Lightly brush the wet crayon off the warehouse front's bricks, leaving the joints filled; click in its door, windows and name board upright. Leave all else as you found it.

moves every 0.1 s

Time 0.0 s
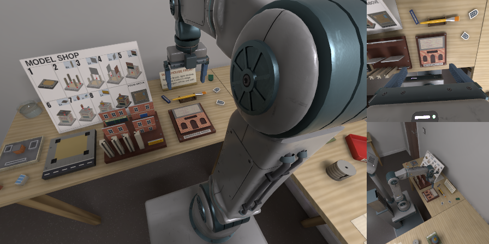C551 R506589364500600501595500531110e529520279 E483551

R500500500500500500460
R500503503499497499460
R500507506497491498460
R501514513494482497460
R502521520491473495468
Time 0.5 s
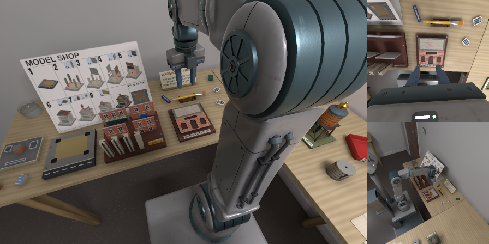C551 R506591367503600497590499544041e527520285 E483551

R502526525489467492500
R501527527489464491500
R502527528491463490500
R503527529493463488500
R504527530495464487500
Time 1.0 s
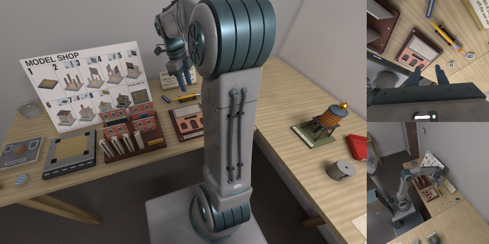C551 R507607382530595489538499592038e519526308 E483551

R504527531496464487500
R503527532498464486500
R502526533500464486500
R501526529501468487500
R502526523501474490500
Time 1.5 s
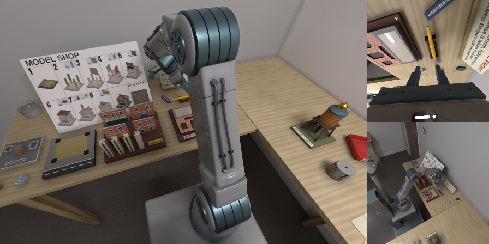C551 R508621399552584513477500597038e512532320 E483551

R501522515501484494500
R501517507501493497500
R500511502
hold
R500501499
